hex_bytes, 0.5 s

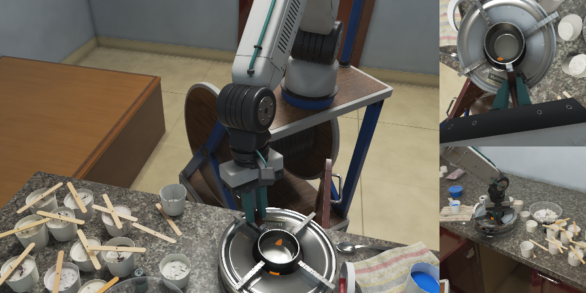R 73 565 496, 12 97 -21, -88 1 -47, 16. Camera 666, 0 62 78, 100 0 0

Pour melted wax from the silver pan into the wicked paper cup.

8787FE61A7F280D7FBFFF
